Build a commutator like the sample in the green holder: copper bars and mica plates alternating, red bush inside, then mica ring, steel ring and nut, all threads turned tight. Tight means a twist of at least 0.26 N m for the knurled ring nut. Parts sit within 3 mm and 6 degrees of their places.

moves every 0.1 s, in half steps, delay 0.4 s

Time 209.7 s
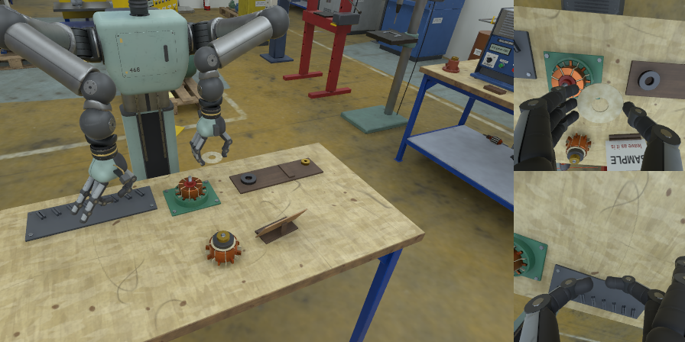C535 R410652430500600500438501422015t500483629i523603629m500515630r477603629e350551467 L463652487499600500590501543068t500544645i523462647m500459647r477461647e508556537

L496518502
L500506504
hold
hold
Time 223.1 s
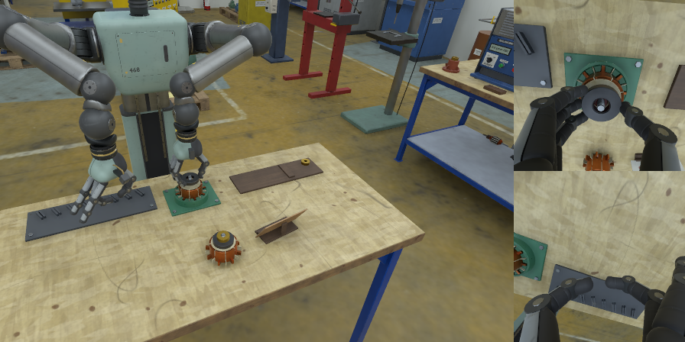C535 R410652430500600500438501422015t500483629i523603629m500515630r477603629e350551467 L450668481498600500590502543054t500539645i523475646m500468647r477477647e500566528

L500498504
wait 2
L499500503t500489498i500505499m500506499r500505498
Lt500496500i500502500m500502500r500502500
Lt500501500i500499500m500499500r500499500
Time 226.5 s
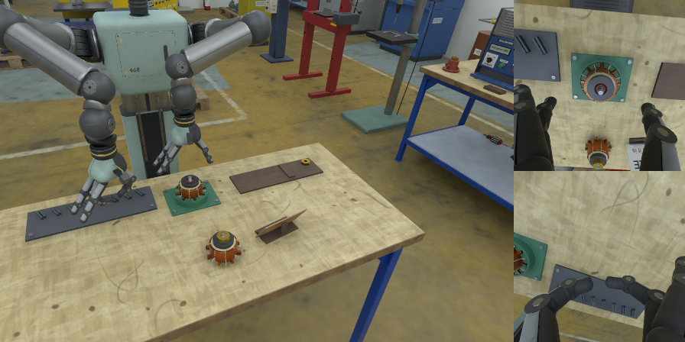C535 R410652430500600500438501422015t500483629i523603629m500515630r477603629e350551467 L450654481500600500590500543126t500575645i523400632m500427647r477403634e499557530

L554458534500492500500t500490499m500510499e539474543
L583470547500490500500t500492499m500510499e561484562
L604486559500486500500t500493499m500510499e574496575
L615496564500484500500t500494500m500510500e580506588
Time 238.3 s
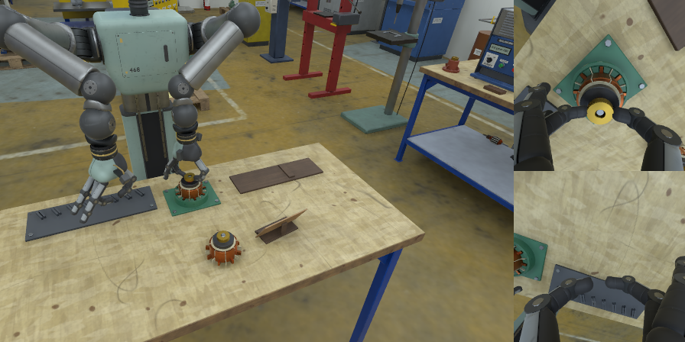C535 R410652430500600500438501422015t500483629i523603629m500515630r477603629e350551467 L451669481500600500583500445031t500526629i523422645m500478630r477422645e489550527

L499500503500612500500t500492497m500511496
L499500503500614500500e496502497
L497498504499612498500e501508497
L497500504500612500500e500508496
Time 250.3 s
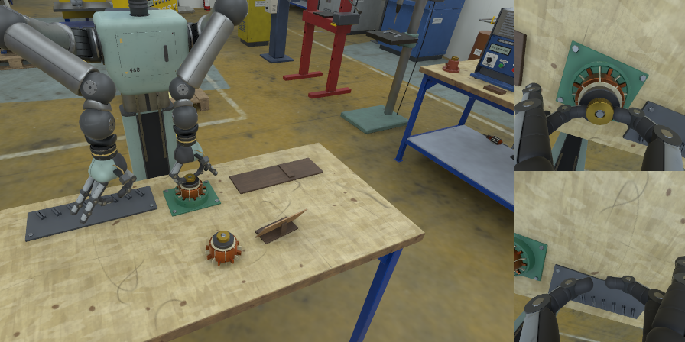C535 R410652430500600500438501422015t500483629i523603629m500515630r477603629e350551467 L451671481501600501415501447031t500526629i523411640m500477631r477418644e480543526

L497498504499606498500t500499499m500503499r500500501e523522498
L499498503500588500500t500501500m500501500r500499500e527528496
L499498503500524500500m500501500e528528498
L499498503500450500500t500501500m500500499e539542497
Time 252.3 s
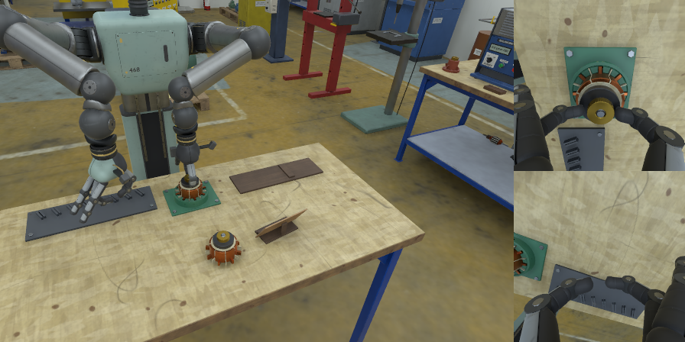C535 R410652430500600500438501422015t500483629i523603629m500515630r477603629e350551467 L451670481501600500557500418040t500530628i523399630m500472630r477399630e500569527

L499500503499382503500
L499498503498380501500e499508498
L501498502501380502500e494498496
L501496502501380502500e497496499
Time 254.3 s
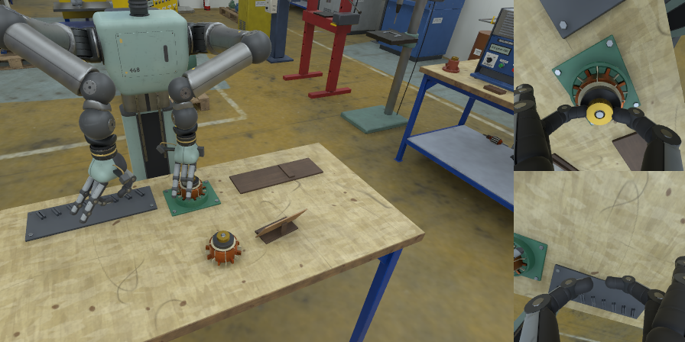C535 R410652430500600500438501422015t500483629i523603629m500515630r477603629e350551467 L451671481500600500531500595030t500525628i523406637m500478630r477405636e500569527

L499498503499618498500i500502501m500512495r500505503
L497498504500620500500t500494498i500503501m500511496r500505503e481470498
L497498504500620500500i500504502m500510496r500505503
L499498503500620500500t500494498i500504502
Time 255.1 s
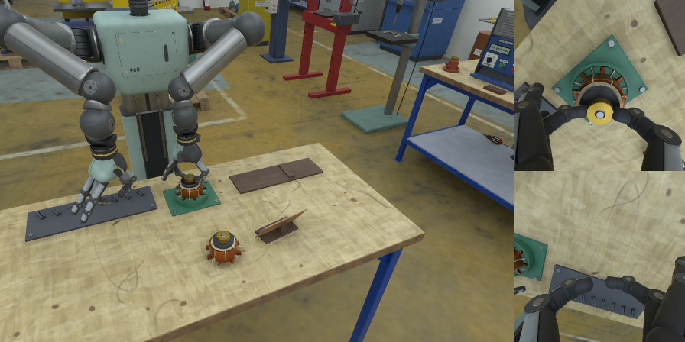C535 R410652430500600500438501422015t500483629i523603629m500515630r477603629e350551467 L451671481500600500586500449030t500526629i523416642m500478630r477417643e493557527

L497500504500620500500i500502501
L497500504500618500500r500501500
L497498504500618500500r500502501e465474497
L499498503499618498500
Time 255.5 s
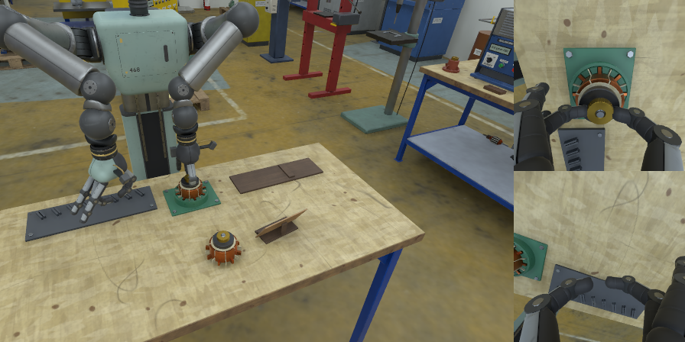C535 R410652430500600500438501422015t500483629i523603629m500515630r477603629e350551467 L451671481500600500514500401030t500526629i523420644m500478630r477419644e488550527

L499500503499614498500e483492497
L499500503500612500500e504508498
L498498501500612500500
L498498501500614500500e496502497
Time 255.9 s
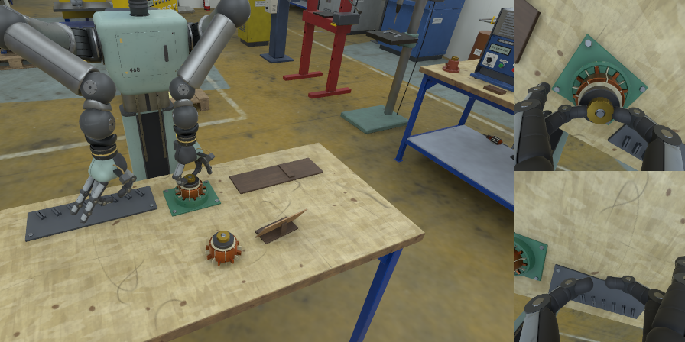C535 R410652430500600500438501422015t500483629i523603629m500515630r477603629e350551467 L451671481501600500431501427030t500526629i523422645m500478630r477421645e480543526

L496498502500614500500r500501500e512512497
L497500504498608501500t500498499m500504498e521520497
L499500503498598501500t500501500m500501500r500499500e523524498
L499498503500544500500m500501500r500499500e523526498
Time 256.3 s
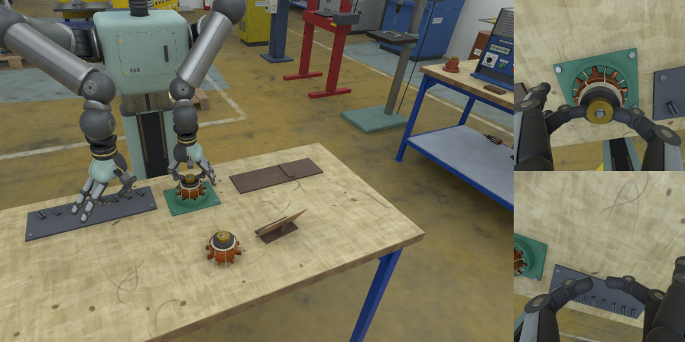C535 R410652430500600500438501422015t500483629i523603629m500515630r477603629e350551467 L451671481501600500400501503030t500525628i523422645m500478631r477421645e480543526

L499498503500468500500t500502500m500501500e536540496
L499498503500416500500m500500499
L500500504500390500500t500502500m500499499
L501500506500380500500t500503500m500498499
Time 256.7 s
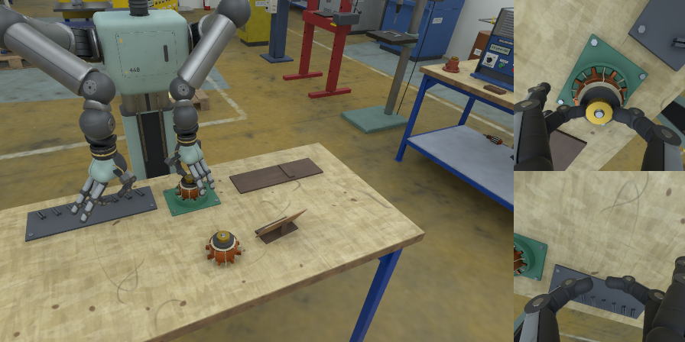C535 R410652430500600500438501422015t500483629i523603629m500515630r477603629e350551467 L451671481500600500421500561033t500526629i523422645m500476631r477421645e484546527

L500498504500380500500
L501498502500380500500
L501498502498382501500i500491495m500499500r500491495
L501498502498380501500i500485491r500487492
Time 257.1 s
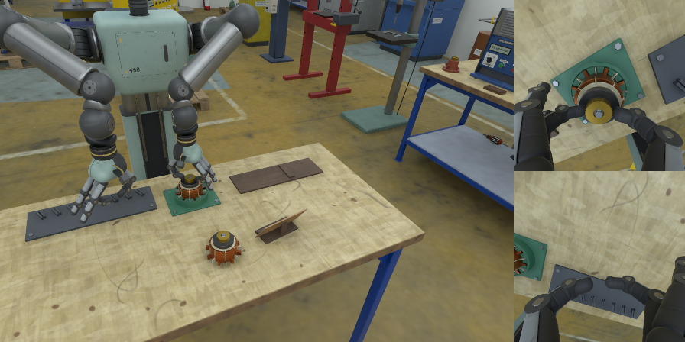C535 R410652430500600500438501422015t500483629i523603629m500515630r477603629e350551467 L451671481500600500400500492036t500528628i523422645m500474631r477421645e492554526

L500498504501382502500i500483490r500486492
L500500504501382502500i500484489r500487491e508526498
L499500503500380500500i500489492r500489491e504516498
L499498503500380500500r500495496
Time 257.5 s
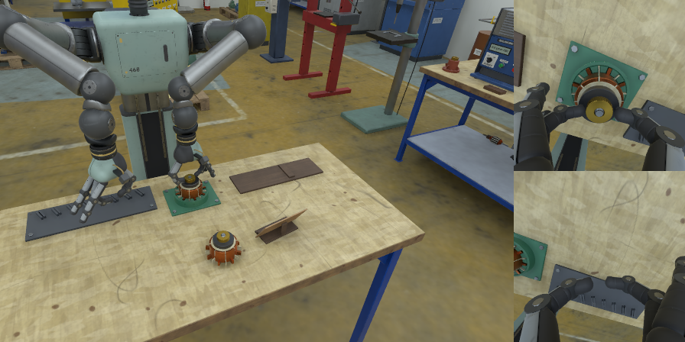C535 R410652430501600500438501422015t500483629i523603629m500515630r477603629e350551467 L451670481500600500445500417039t500529628i523415642m500473630r477414642e497562527

L501498502500382500500i500496497
L501498502500382500500r500496497e505528497
L501498502500380500500r500496496e498512496
L499498503501380502500e496504497
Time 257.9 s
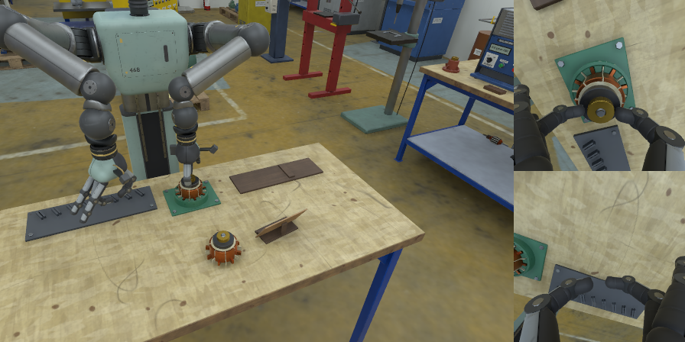C535 R410652430500600500438501422015t500483629i523603629m500515630r477603629e350551467 L451671482500600500530500405040t500530628i523399631m500473630r477403634e499567527

L499498503501380502500r500496496e497498499
L499498503498382501500r500498498e497498499
L500498500500382500500e499506498
L501498502501382502500e502510499
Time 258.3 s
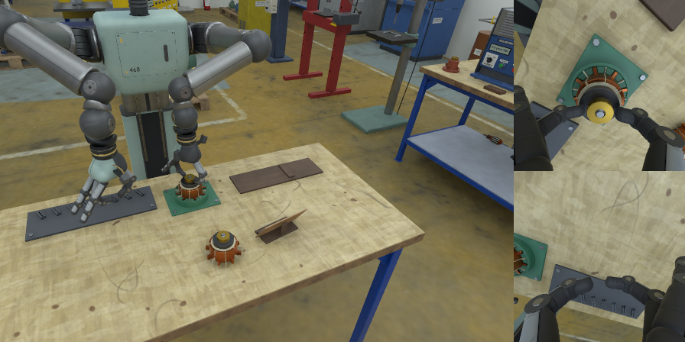C535 R410652430500600500438501422015t500483629i523603629m500515630r477603629e350551467 L451670481500600500593500464040t500530628i523397629m500473630r477401632e500570527

L501500502500380500500e496500497
L501498502500382500500r500495496e496502497
L499498503498384501500t500499500e497496499
L502498504498388501500t500496500m500504500
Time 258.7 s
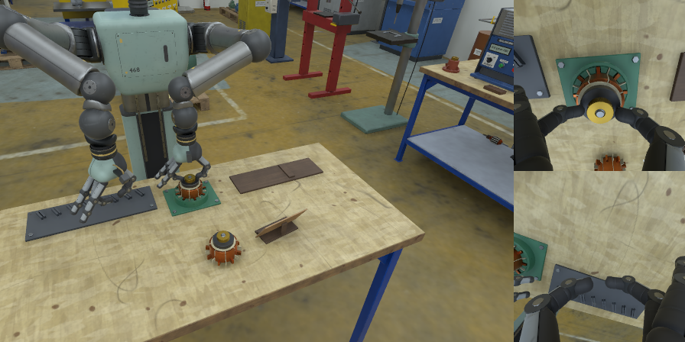C535 R410652430500600500438501422015t500483629i523603629m500515630r477603629e350551467 L451670481500600500586500550040t500530628i523397629m500473630r477402634e500571527

L502498504501400502500t500495500m500505500e502514499
L501500502501454502500
L498498501500530500500t500496500m500499500
L499498503499586498500t500499499m500505498
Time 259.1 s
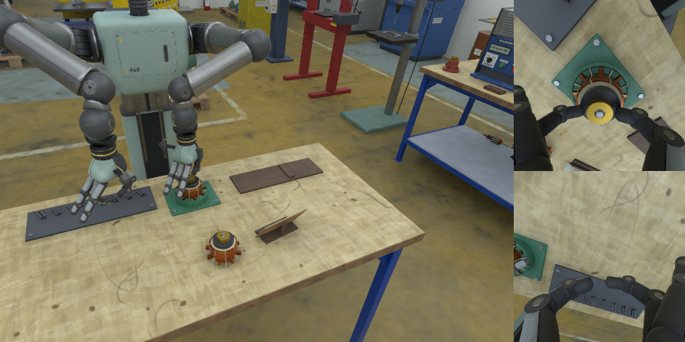C535 R410652430500600500438501422015t500483629i523603629m500515630r477603629e350551467 L451670481501600500517500599038t500529628i523397629m500473630r477399631e500570527

L499498503499610498500t500492497i500503503m500516493r500502501e488474497
L499498503500616500500t500487493i500506505m500524487r500505504
L499498503500618500500t500486493i500508506m500523487r500507506
L500498504500618500500t500486494i500506505m500521489r500506505e487468500
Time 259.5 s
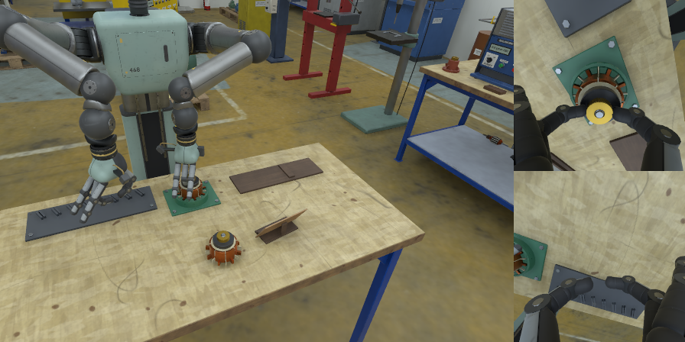C535 R410652430500600500438501422015t500483629i523603629m500515630r477603629e350551467 L451670481501600500526500597033t500526629i523397629m500475630r477399630e500570527

L499498503500618500500t500488495i500506505m500519491r500504503
L499498503499618498500t500489495i500507505m500517492r500504502
L499498503500618500500t500491496i500506504m500515494r500503502e481472498
L499498503500618500500t500492497m500513495r500502501
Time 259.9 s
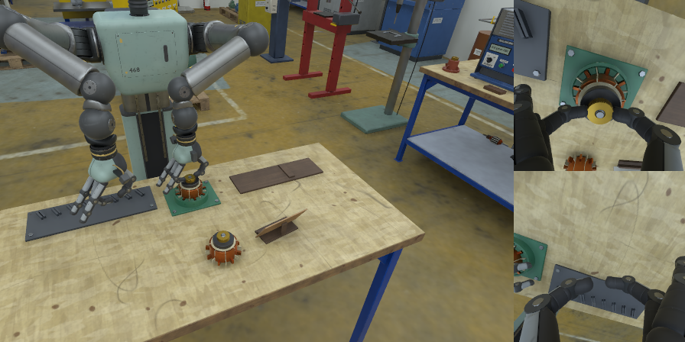C535 R410652430500600500438501422015t500483629i523603629m500515630r477603629e350551467 L451671481500600500591500541030t500525628i523405635m500478630r477407637e497563527

L499498503500620500500t500493497i500504502m500512496r500505503
L499498503500618500500i500504503m500510496r500504502e475470499
L497498504499618498500t500494497i500505503r500504502
L497498504499618498500t500494498m500509497r500504502
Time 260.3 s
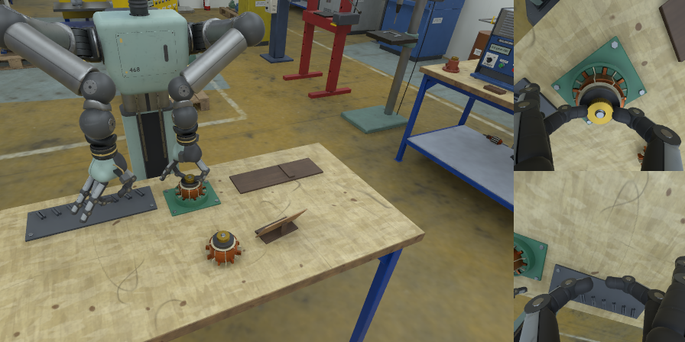C535 R410652430500600500438501422015t500483629i523603629m500515630r477603629e350551467 L451671481500600500589500454030t500525629i523411640m500478630r477411640e493556526

L497500504500618500500t500495498i500499499m500508497r500504502e470474499
L497498504500618500500i500500499r500504502
L497498504500620500500i500501500m500507497r500503502
L497500504500616500500i500503502r500503501
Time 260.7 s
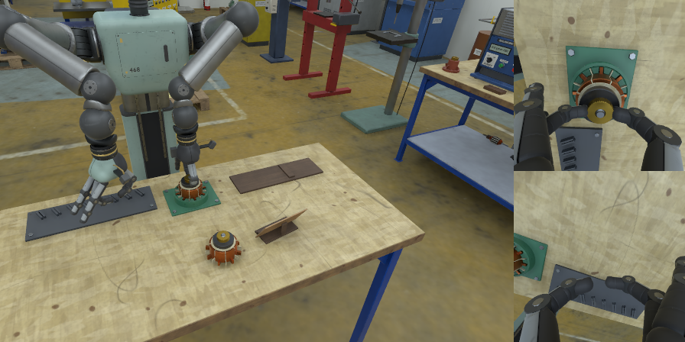C535 R410652430500600500438501422015t500483629i523603629m500515630r477603629e350551467 L451671481501600500520500402030t500526629i523416643m500478630r477416642e488550526

L497500504499616498500i500505502e481490498
L497498504499614498500e496502497
L497498504500614500500t500494498i500502500m500509497r500501500e501504497
L497500504500614500500i500502501m500510496e501504497
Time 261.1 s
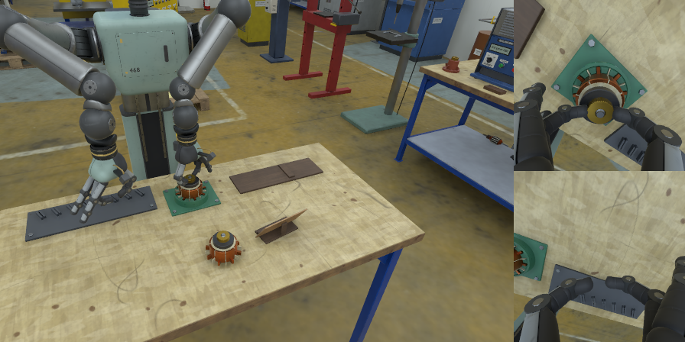C535 R410652430500600500438501422015t500483629i523603629m500515630r477603629e350551467 L451671481500600500437501422031t500526629i523417643m500478630r477420644e481544527

L497500504500614500500t500493497m500511495e503508496
L498500501500610500500e505510497
L498498501500602500500e516518497
L498498501500582500500e516516497
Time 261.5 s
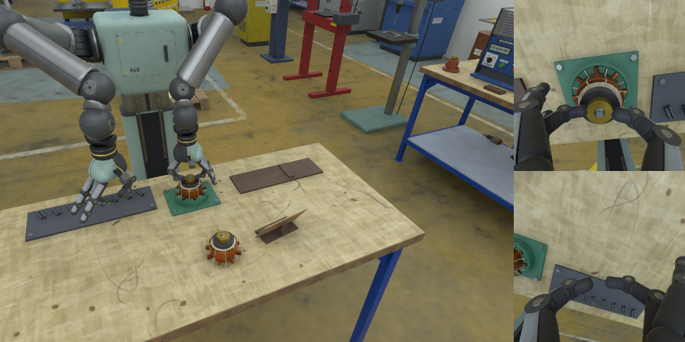C535 R410652430500600500438501422015t500483629i523603629m500515630r477603629e350551467 L451671481500600500400501497030t500525629i523421644m500477631r477422645e481543527

L497498499500466500500t500495498e490498498
L499500503500436500500
hold
hold
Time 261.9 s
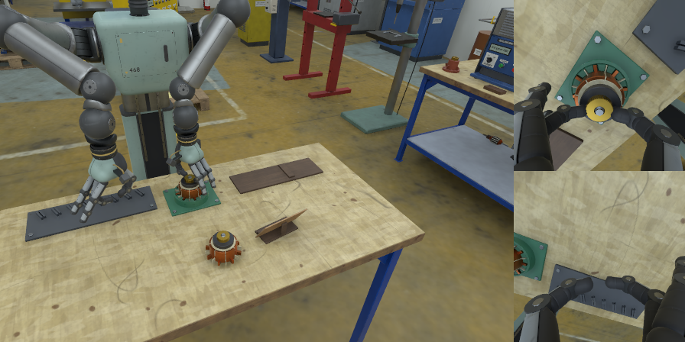C535 R410652430500600500438501422015t500483629i523603629m500515630r477603629e350551467 L451671481500600500423500564030t500524628i523423645m500477630r477422645e484546527

hold
Lt500497499m500506498
L499498503500494500500t500499500m500501500e512514497
L499498503500474500500t500501500m500499500e533536495
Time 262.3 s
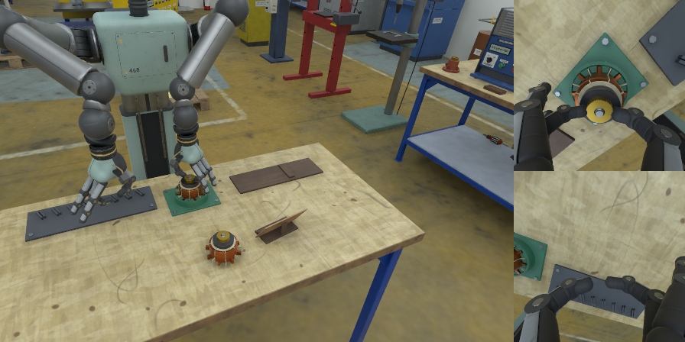C535 R410652430500600500438501422015t500483629i523603629m500515630r477603629e350551467 L451671481500600500409500541030t500525628i523423645m500477630r477422645e482544527

L499500503500450500500e552556497
L502500504500434500500t500502500e546554498
L504498503500426500500m500500499
L501498502500432500500t500503500m500498500
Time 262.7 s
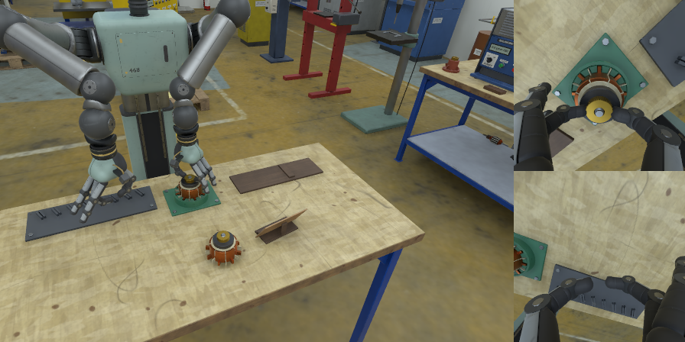C535 R410652430501600500438501422015t500483629i523603629m500515630r477603629e350551467 L451671481500600500406500533033t500525629i523423645m500475631r477422645e485547527

L499498503500442500500t500499500i500475484m500501500r500475484
L501498502500464500500t500499500m500504500
hold
Lm500505500
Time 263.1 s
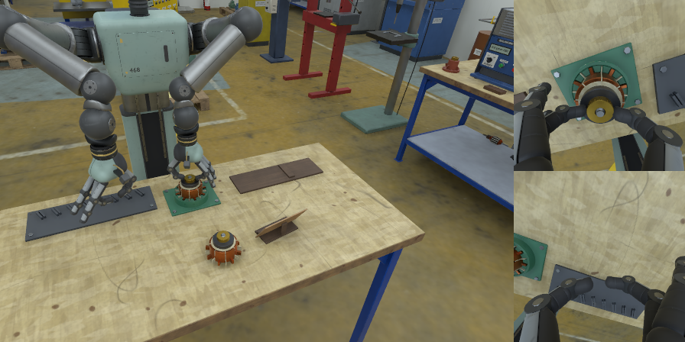C535 R410652430500600500438501422015t500483629i523603629m500515630r477603629e350551467 L451671482500600501401500483035t500527629i523423645m500475630r477422645e493556527

Lt500493498i500499499m500509496r500500501
Lt500486494i500503503m500518490r500506505
Lt500481491i500506505m500525484
Li500506505r500508507
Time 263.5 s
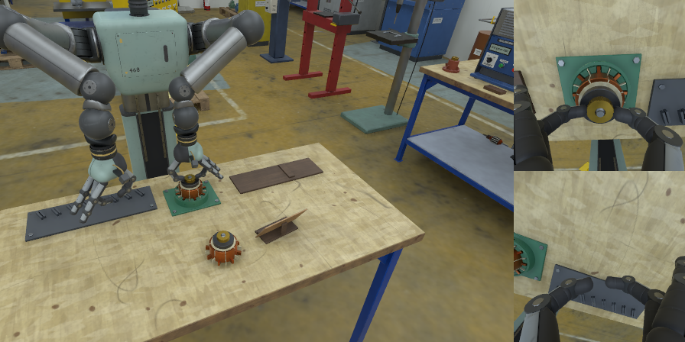C535 R410652430500600500438501422015t500483629i523603629m500515630r477603629e350551467 L451671481500600501405500468033t500528629i523399630m500477631r477398630e494557527

Lt500482491i500506505m500526485r500505503
L502498504500502500500i500506505r500503502
L502498504500512500500i500507505r500504502
L501498502500524500500i500505503r500506504
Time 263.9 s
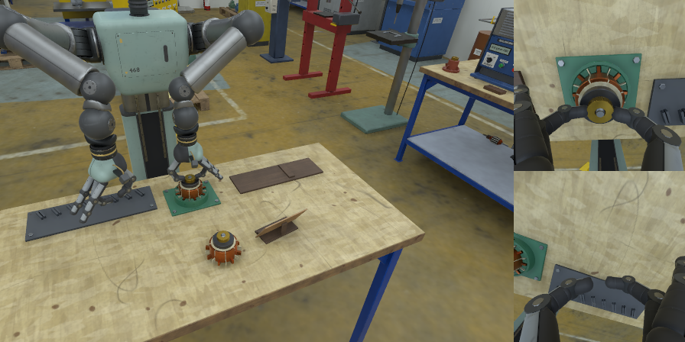C535 R410652430500600500438501422015t500483629i523603629m500515630r477603629e350551467 L451671481500600501405500468030t500525628i523403634m500478630r477407637e494557527

L501498502500534500500
L501498502498538501500i500503502r500506503
L501498502498538501500i500505503r500503501
L501498502500536500500
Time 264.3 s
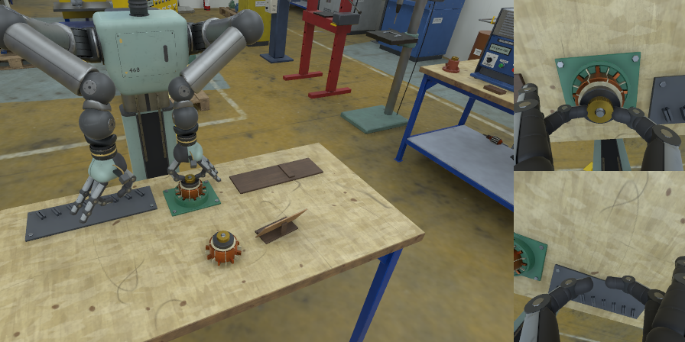C535 R410652430500600500438501422015t500483629i523603629m500515630r477603629e350551467 L451671481501600501403501476030t500525628i523410640m500478630r477412640e493556526

L501498502500530500500i500503501r500503501
L500498500500520500500i500502501r500505502
L500498500500514500500i500502501
L501498502500500500500i500504502
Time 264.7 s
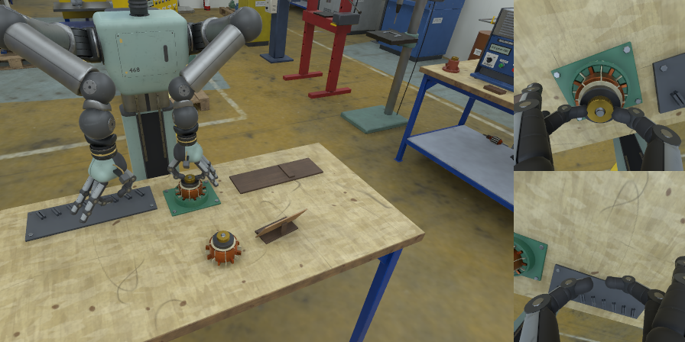C535 R410652430500600500438501422015t500483629i523603629m500515630r477603629e350551467 L451671482501600501400501503030t500525629i523415642m500478630r477417643e492554527

L501498502500494500500
hold
hold
hold
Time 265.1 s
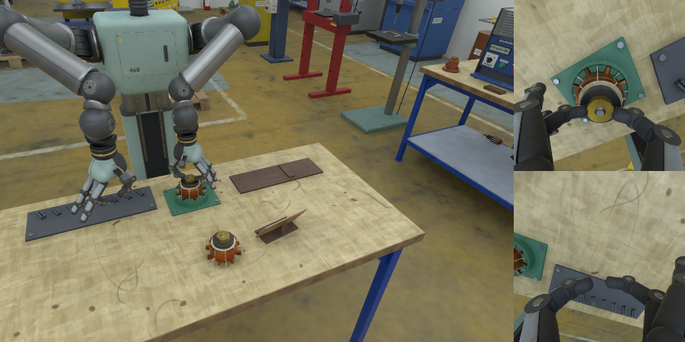C535 R410652430500600500438501422015t500483629i523603629m500515630r477603629e350551467 L451671482501600501401501511030t500525629i523418643m500478630r477422645e491554527

L501500502t500484492i500501500m500523487
Lt500493497m500511496
Lt500501500i500499500m500501500
Li500499500m500499500
Lt500501500
Lt500501500m500499500
L500490504t500502500m500498500
L500474504t500506501i500495497m500494500r500494497
L503446505t500508500i500488493m500492500r500487493
L510424511500496500500t500501500i500483489m500499500r500486492
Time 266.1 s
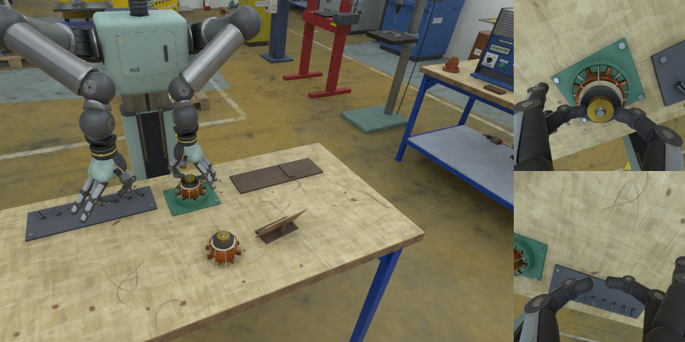C535 R410652430500600500438501422015t500483629i523603629m500515630r477603629e350551467 L451671482501600501400501510033t500527629i523420645m500476630r477422645e491554526

L527406525500488500500t500501500i500485489m500498500r500487491
L547402537500480500500t500503503i500489492m500496502r500489492
L566416550500472500500t500507508i500493494m500492507r500492494
L577436558500468500500t500510512m500490511e557466577
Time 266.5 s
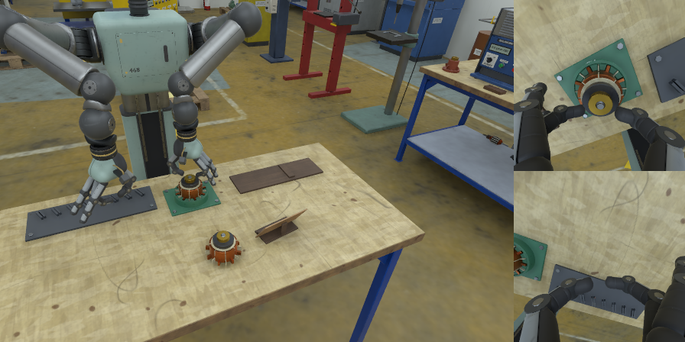C535 R410652429500600500438501422015t500483629i523603629m500515630r477603629e350551467 L452663482501600501400501509045t500532629i523413641m500470631r477414641e493547530

L566462550500472500500t500509512m500491512r500496497e547480564
L549484536502478499500m500494508
L525496519502488499500r500497498
L508498507t500501501
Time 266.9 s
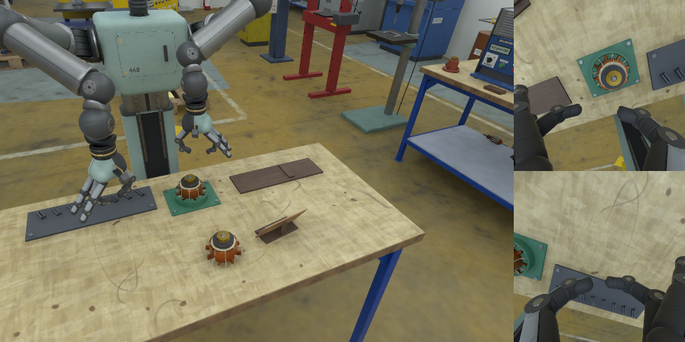C535 R410652430501600500438501422015t500483629i523603629m500515630r477603629e350551467 L463644490501600500400501492054t500536634i523399631m500465635r477401632e505537547

hold
hold
hold
hold
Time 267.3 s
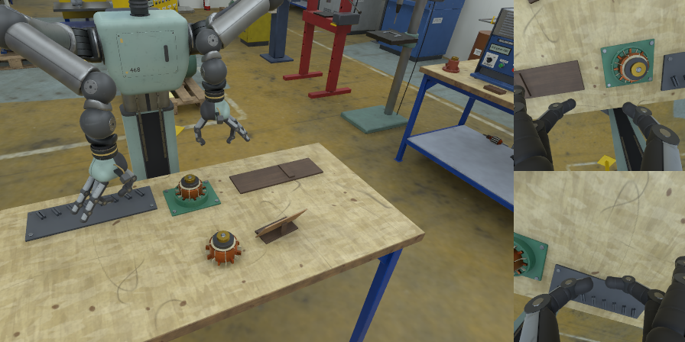C535 R410652430500600500438501422015t500483629i523603629m500515630r477603629e350551467 L472641497501600500402501479070t500545644i523398629m500457645r477397629e509536553

hold
hold
hold
hold
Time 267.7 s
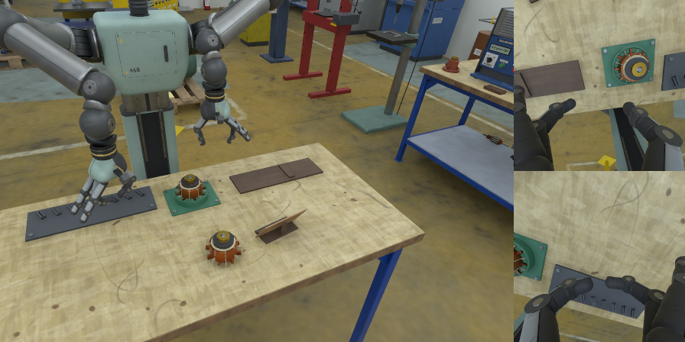C535 R410652430500600500438501422015t500483629i523603629m500515630r477603629e350551467 L472641497501600501402501479070t500545644i523398629m500457645r477397629e509536553

hold
hold
hold
hold
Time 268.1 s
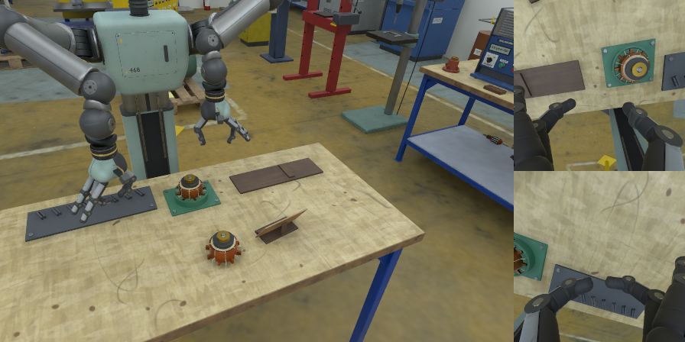C535 R410652430500600500438501422015t500483629i523603629m500515630r477603629e350551467 L472641497501600501402501479070t500544644i523398629m500457645r477397629e509536553

hold
hold
hold
hold
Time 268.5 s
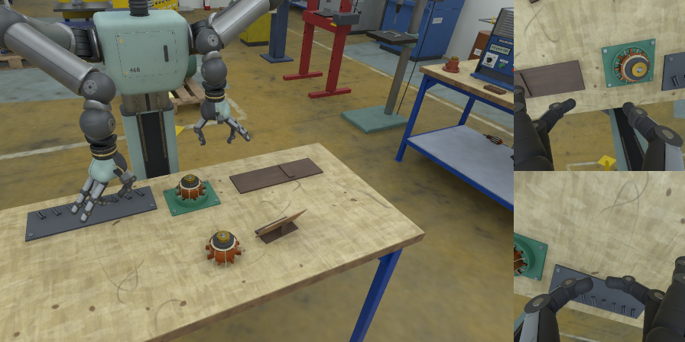C535 R410652430500600500438501422015t500483629i523603629m500515630r477603629e350551467 L472641497501600501402501479070t500544644i523398629m500457645r477397629e509536553

done
